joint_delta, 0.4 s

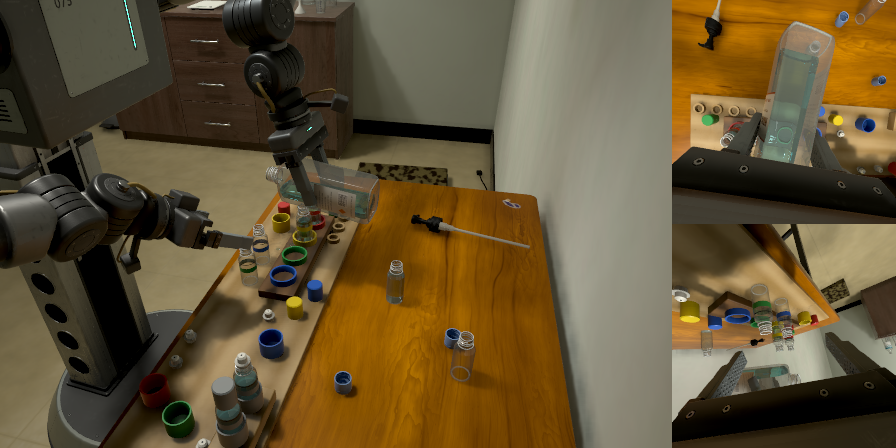R joints 63 59 -99 136 -14 -24 66, 391 -125 125, 33 75 -57, -91 41 0, 110. L joints 108 -6 -116 97 -62 -4 7, 527 -23 167, 32 -3 -95, -10 -100 0, 59. Torso joints 706. Base. Camera 794 -728 590, -26 79 -55, 95 31 -2

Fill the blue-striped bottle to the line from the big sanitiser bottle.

R494508499504504502492500 L494459497502501490542494 B500500500
